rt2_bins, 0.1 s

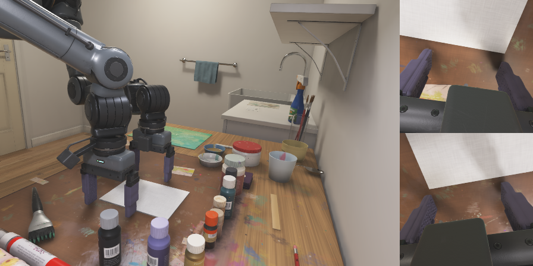R 521 -108 19, 0 0 -100, 100 0 0, 94. L 522 64 19, 0 0 -100, -100 0 0, 94. Base. Camera 836 -491 332, -30 91 -29, 94 33 8

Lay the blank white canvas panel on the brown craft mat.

0 125 127 138 128 128 128 0 125 129 138 128 128 128 0 128 128 128
